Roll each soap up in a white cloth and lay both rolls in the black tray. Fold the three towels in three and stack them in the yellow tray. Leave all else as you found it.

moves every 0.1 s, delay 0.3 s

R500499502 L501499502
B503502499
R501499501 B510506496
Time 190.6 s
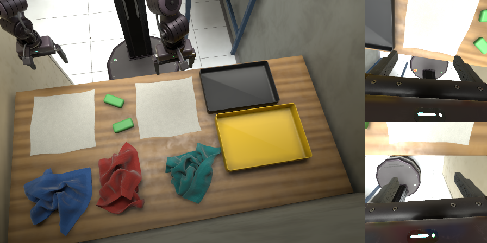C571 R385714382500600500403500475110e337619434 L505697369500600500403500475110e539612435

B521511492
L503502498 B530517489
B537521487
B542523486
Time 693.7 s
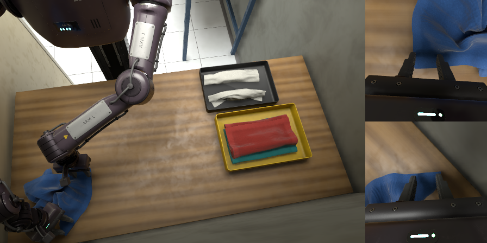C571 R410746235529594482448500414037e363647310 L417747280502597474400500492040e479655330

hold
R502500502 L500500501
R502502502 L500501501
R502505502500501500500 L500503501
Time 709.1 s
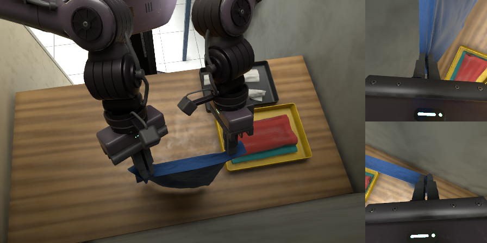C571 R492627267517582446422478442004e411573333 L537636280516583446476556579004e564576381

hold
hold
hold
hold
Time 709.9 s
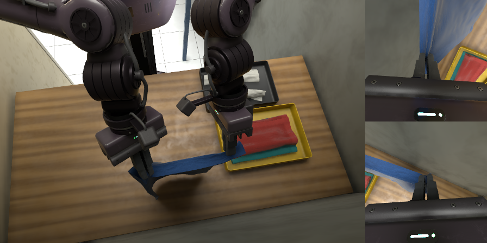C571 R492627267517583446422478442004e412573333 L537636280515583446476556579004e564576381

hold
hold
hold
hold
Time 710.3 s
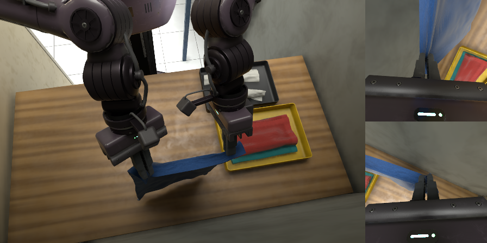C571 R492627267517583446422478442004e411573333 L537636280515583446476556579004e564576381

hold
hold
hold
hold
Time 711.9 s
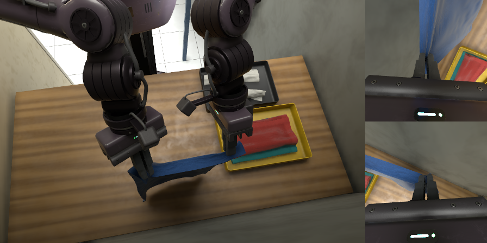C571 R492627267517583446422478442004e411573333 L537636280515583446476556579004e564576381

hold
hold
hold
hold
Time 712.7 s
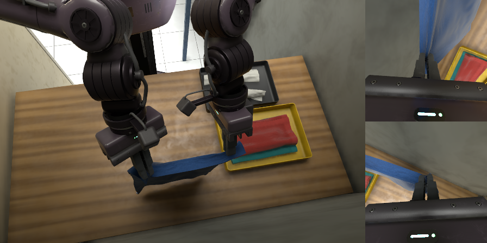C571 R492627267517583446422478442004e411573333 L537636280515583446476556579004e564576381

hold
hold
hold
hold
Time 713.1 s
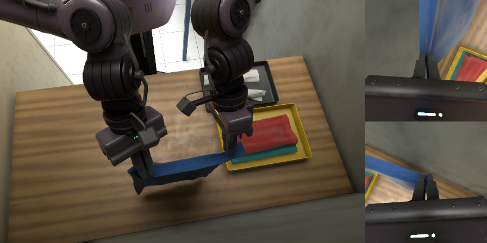C571 R492627267517583446422478442004e411573333 L537636280515583446476556579004e564576381

hold
hold
hold
hold
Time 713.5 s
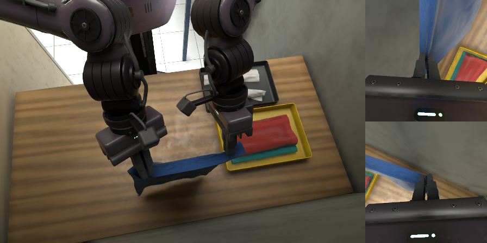C571 R492627267517583446422478442004e411573333 L537636280515583446476556579004e564576381

hold
hold
hold
hold
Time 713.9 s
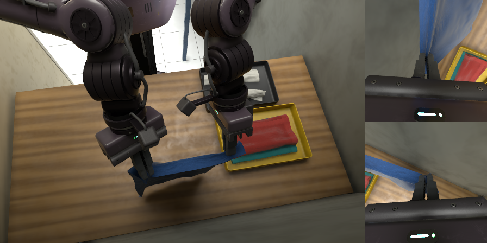C571 R492627267517583446422478442004e411573333 L537636280515583446476556579004e564576381

hold
hold
hold
hold
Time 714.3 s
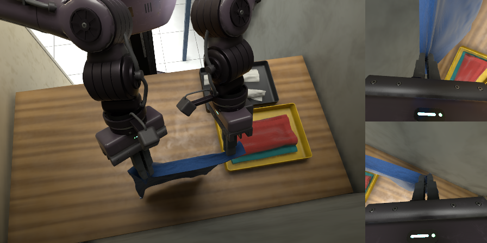C571 R492627267517583446422478442004e411573333 L537636280515583446476556579004e564576381

hold
hold
hold
hold
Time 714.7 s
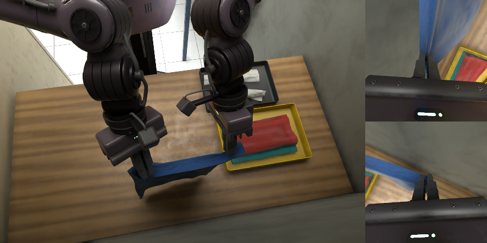C571 R492627267517583446422478442004e411573333 L537636280515583446476556579004e564576381

hold
hold
hold
hold
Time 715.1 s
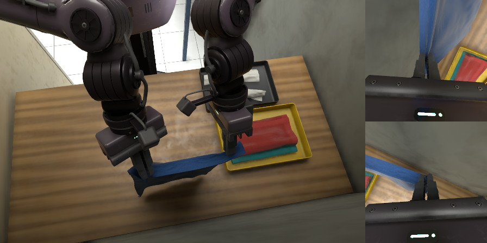C571 R492627267517583446422478442004e411573333 L537636280515583446476556579004e564576381

hold
hold
R499502503 L500501502
R499505504500500501500 L500504503500500499500
R500510506500499502500 L501507504501501499500
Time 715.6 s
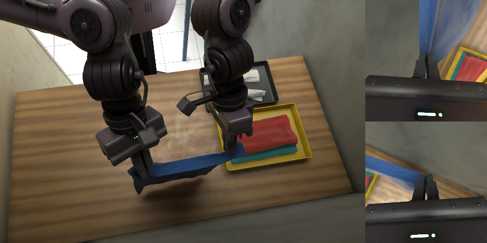C571 R492627267517583446422478442004e411573333 L537636280515583446476556579004e564576381

R501515508501499503500 L501510505502502500500
R502519510502499503500 L501514507502502501500
R501522513502498503500 L501516510502501501500
R498523518503497504500 L499517515503501501500
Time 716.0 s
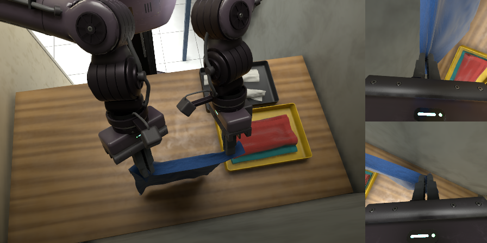C571 R492632269515583447423477441004e412574331 L537639281515584447477555581004e566577381

R495522523504497504500e500503498 L495519521505501501500
R493521526505497503500e497502498 L493521525506501501500
R492521528505496503500 L492521528506500501500
R491521529505496504500 L491521529506500501500
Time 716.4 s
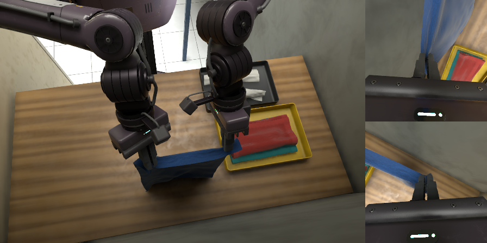C571 R492643276513586451426475437004e412576330 L537648287513587451478550584004e569580383

R491522529505496504500 L491522529506500502500e505504502
R492522528506496503500e497502499 L492522528506500502500e504504502
R492521529506496503500e499497504 L492522528506500501500e505506500
R491521529506496504500e500498502 L492523529506500501500e505507499
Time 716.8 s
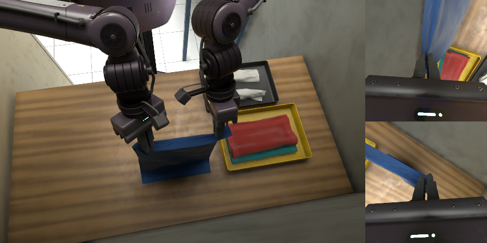C571 R489652288511590459431477432004e410577329 L534658300511591459477542588004e573582384

R491521529506496503500e500503497 L492522529506500502500e505506499
R491522528505496503500e499506495 L492523529507500502500
R491523528505496503500e500507494 L492523528507500501500
R491523528505496503500e501507494 L492523527506500501500
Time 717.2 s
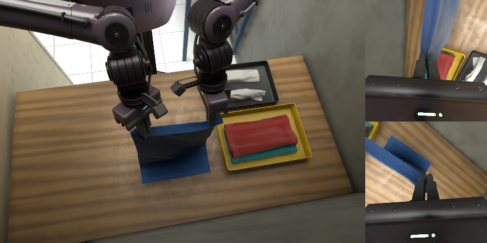C571 R486661299509594466435480427004e409576330 L531666310509594466477535591004e575584385

R492523527505495503500e502507493 L492523527505500501500
R492524527505495503500e503509492 L492523527505500501500
R491524527505495503500e503514489 L493523526505500502500
R492524527505495502500 L493524526505500502500
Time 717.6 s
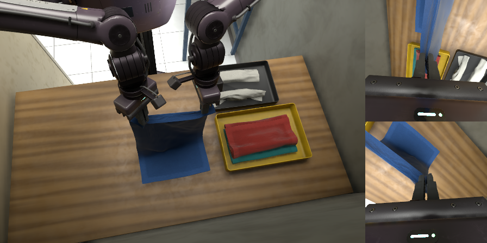C571 R483671311507596474441483421004e409579328 L528677322507596474476526593004e577586385

R492524527505496502500 L493524526505500501500
R491524527505496503500 L493524527505500501500
R491524527505495502500 L493524527505500501500
R491524527504495502500 L493524526505500501500
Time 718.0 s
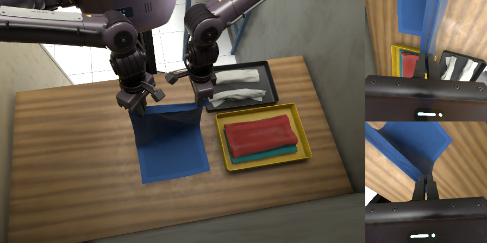C571 R480684324505598483447488416004e410585323 L524689335504598482476518595004e579592383

R491524527504495502500e511511494 L492524526505500501500e498509489
R491524527505495502500e512511494 L493524526506500500500
R491524526505495502500e511514493 L493523525505500500500
R492525525505494502500e513516493 L494524524505500501500
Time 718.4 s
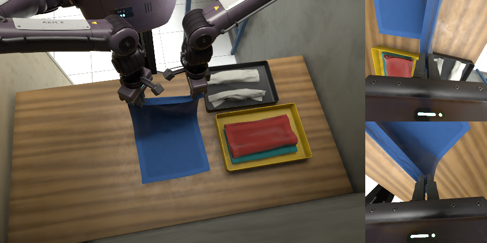C571 R477695336503599489454492412004e414590319 L521700347502599489475511596004e579596379

R492525524505493502500 L494524523505500501500e504522491
R492525523504493502500 L495524521505500501500e506529492
R492524522504493502500 L495523519504500501500
R493524521504493502500 L496524518504500500500e500524491
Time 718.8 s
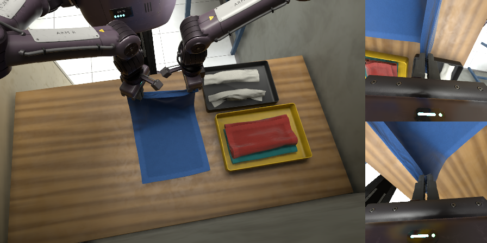C571 R474706347501600497461498408004e420597316 L518711357500600497475503597004e579603375

R493525520504492501500 L496524518504500500500e503530495
R492525520504492501500 L495523518504499500500e503527496
R492525520504492501500 L496523518504500500500
R493524519504492501500 L496523517504500500500
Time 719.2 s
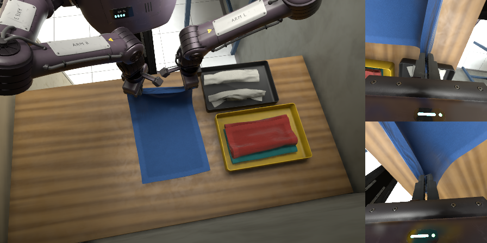C571 R472717356500600504471503404004e427605314 L516721365499600503475496597004e580616372

R493524518503493501500 L496522515504500500500
R493523516503493501500 L497521513503500500500e502527502
R494522514502493500500 L498519511502500500500e505526505
R495522512502493500500 L499518511502500500500e499517501
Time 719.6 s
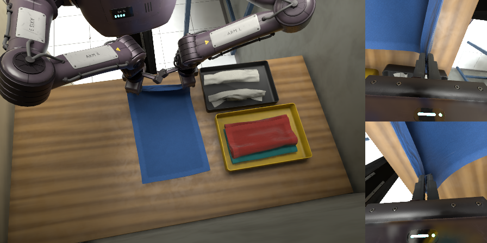C571 R470728365498600509481509402004e432615313 L514731373498600510475490596004e579625369

R494521511502493501500 L499517509e498513499
R495519509501494500500 L499515507501500500500e498514502
R495516507501495500500 L499513506e501513503
R496512505501496501500 L500509505501500499500e501513504
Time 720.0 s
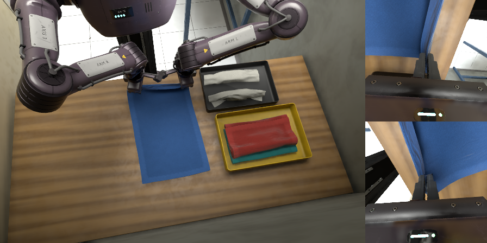C571 R468736370498599512490512401004e436622313 L513738377496599512475487596004e580632370

R496507503500497501500 L501505503e501510504
R497503501
L501501500
hold
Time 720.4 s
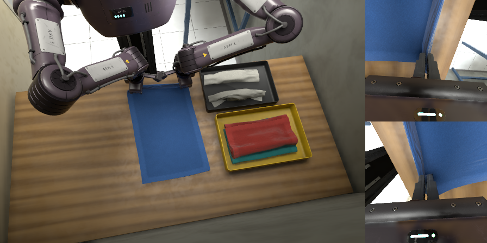C571 R468742373497599514496514401004e438628314 L512743380496599513475486596004e580639372

hold
hold
R497501500 L502501500
R498502500500499500500 L501501501
R498503501500498500500 L500502504
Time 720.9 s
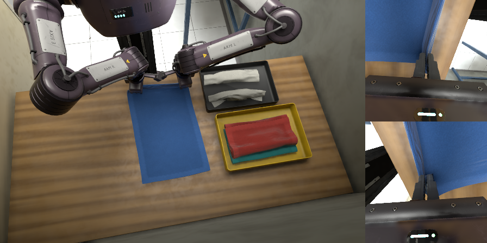C571 R468743373497599514496514401004e439628314 L512744380496599513475486596004e580640372

R498503502500497501500 L499503505
R498504503500497501500 L499503506
R499504503500497500500 L499503505
R499503502 L499502504
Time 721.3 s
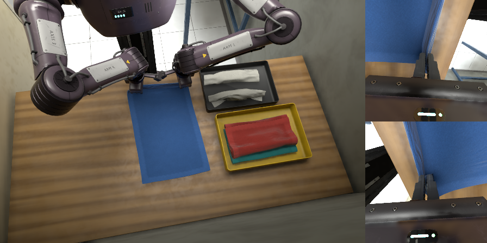C571 R468744374497599514498514401004e439629314 L512744381496599513475486596004e580640372

L499501502
hold
R499500500
L500500500
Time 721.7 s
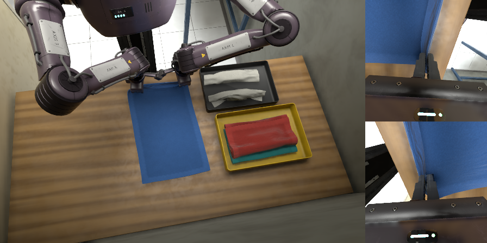C571 R468745375497599514501514401004e441630315 L511746383496599513475486596004e579642372

hold
R499500501500499500535 L500500501500500500535
hold
hold
hold
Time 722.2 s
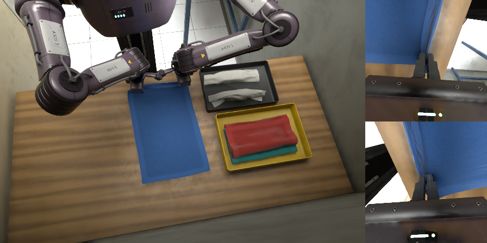C571 R468745375497599514501514401004e441631315 L511746383497599513475486596004e579642372

hold
hold
hold
hold
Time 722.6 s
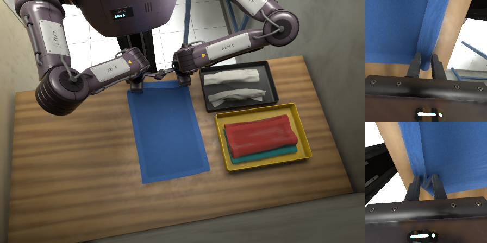C571 R467745375497599514501514401037e441631315 L512746383497599513475486596034e579642372

hold
hold
hold
hold
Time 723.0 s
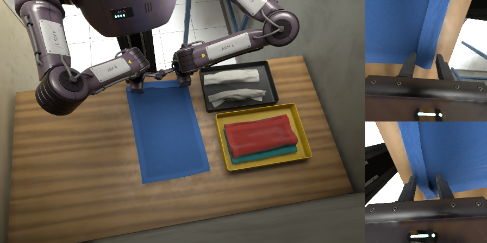C571 R468745375497599514501514401039e441631315 L512746383497599513475486596039e579642372

R499500500 L498500500
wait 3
R499496500499500500500e502494500 L499496501
R499492500498499499500e503491501 L499492501499500500500
R499487500497499499500 L500487500498500499500
R498482499497499499500 L500483499497500499500
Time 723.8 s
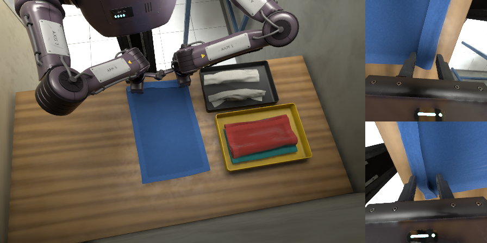C571 R467745375497599514501514401039e441630315 L511746383497599513475486596039e579642372

R498480494496498499500 L501480495496500499500
R500481488496497499500 L502480489496500499500
R501484479497497499500 L505484480497501499500
R502489471497497499500e484478497 L507489472497501499500
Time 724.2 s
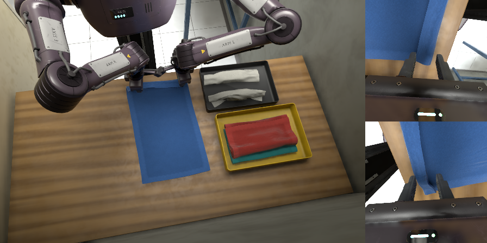C571 R467739374498600509503510401039e442624315 L512740383497599510475490596039e580638372

R503493465497497499500 L508492466
R503495462498496499500 L509494463498500499500e500487499
R504496462498496499500e471495494 L509495462498500499500e499487498
R504496461498496499500e467507493 L509495462498501499500
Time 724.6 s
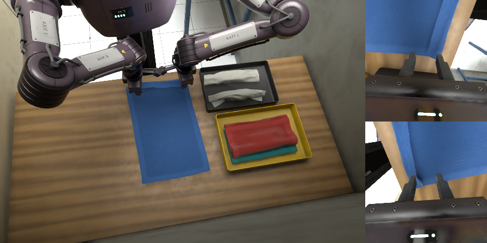C571 R468733363499600504508504400039e435615314 L514733372498600505476495597039e582632373

R502498463498497500500e470509494 L509497463498501499500
R503500463498497500500e476509496 L509499464498500499500
R504503464499497499500e481511498 L509502466498500500500
R504507466499497500500e487510498 L509506467
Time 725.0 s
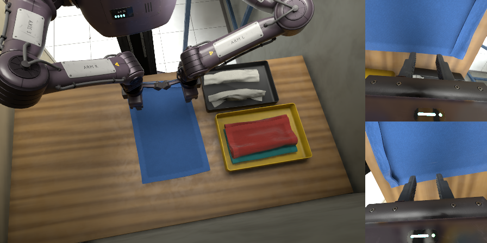C571 R470731348500600502514502401039e425614312 L518731357499600503476497597039e581628372

R504509467499498500500e489515498 L509510467499501500500
R505511468499498500500e491515498 L508512468
R504513468e498510499 L507513471
R504514471500498500500e499512499 L506513473
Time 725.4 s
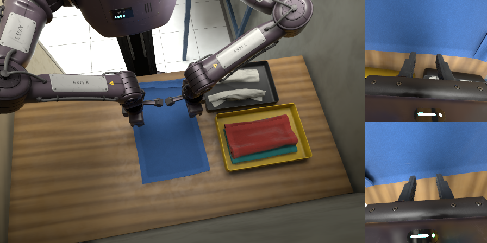C571 R471733329500600500519500402039e415620310 L522733339500600501477499597039e579628369

R503515476e499518500 L506515477500501499500e494506494
R502516482e502517501 L505516482e490510491
R502517490e505513500 L502517490
R501515495 L501515495e494510496
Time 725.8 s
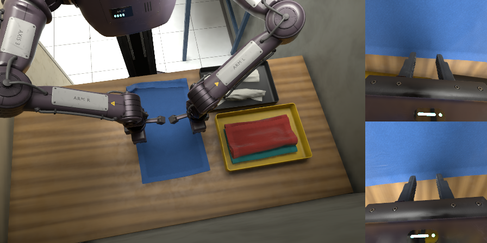C571 R473739317500600500521500402039e414624310 L525739327500600501478499597039e575630365

R500511499 L501511499
R500506500499500499500 L500506499
R499504501
hold
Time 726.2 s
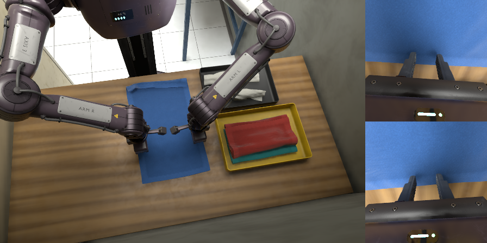C571 R474746311500600500521500402039e416630310 L527747321500600501478499598039e571635362

hold
hold
hold
hold
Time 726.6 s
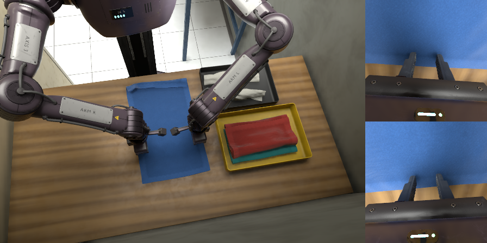C571 R474748311500600499521499402039e416631310 L527748321500600500478500598039e571635362

R500499502 L500499502
hold
R500499501
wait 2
R500500501 L500500501
R500501501500499501500 L500501501499500501500
R499503502e500509501 L500502501
R499504502e497512501 L500504501
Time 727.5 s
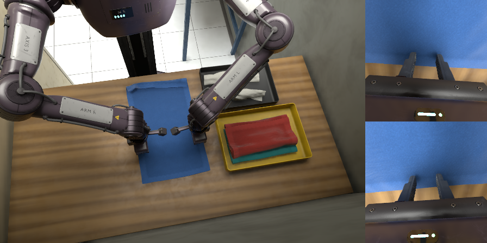C571 R474748311500600499521499402039e416631310 L527748321500600500478500598039e571635362

R499504501e497511501 L500504501
R499504500e498510501 L499504501
R500503500e500506501 L499502501
R500502501501500500500e502501500 L500502502
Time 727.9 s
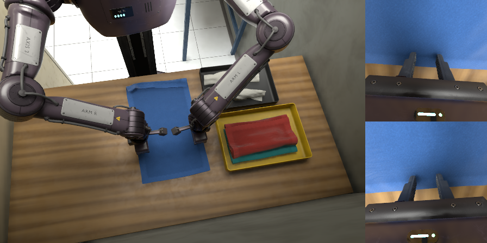C571 R474749311500600500522500403039e416633311 L527749321499600500478500598039e571636362

R500500501e502501500 L500501501
Re501501500
hold
hold
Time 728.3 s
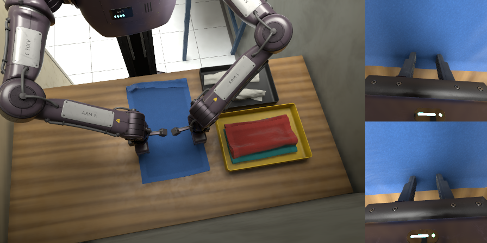C571 R474751311500600500522500403039e416636311 L527751321500600500478500598039e571637362

hold
R499500501
R499501501 L500501501
hold
R500501501
hold
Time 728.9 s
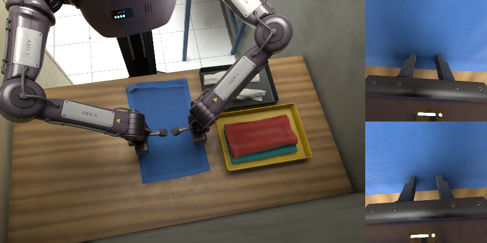C571 R474751311500600500522501403039e416636311 L527751321499600500478500598039e571637362

hold
R499501501500500500497 L500501501500500500497
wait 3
R499501501500500500497 L500501501
R499502501 L500501501500500500497
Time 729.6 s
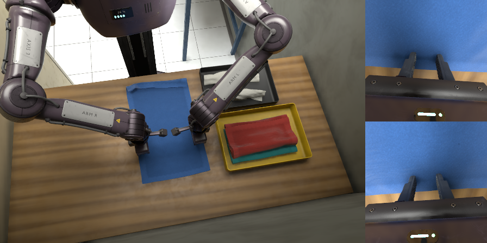C571 R474751311500600500522500403037e416636311 L527751321499600500478500598039e571637362

R499502501500500500497
L499502501500500500497
R499501501500500500497
L500501501500500500497
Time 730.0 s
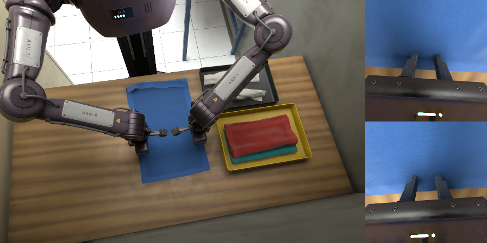C571 R474751311500600500522500403032e416636311 L527751321499600500478500598033e571637362

R500502501500500500497
L500501501500500500497
R499501501500500500497
L500502501500500500497
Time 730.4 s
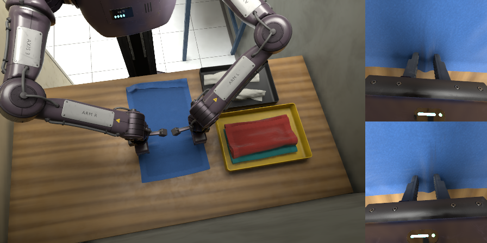C571 R474751311500600500522500403027e416636311 L527751321499600500478500598028e571637362

R499502501500500500497
L499501501500500500497
R499502501500500500497
L500501501500500500497
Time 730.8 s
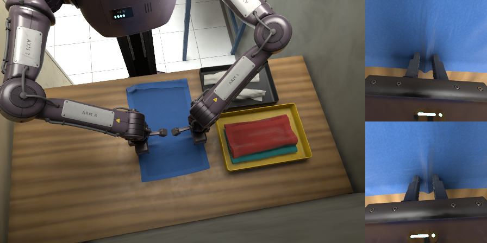C571 R474751311500600500522500403022e416636311 L527751321499600500478500598023e571637362

R499502501501500500497
L500502501500500500497
R499502501500500500497
L500501501500500500497
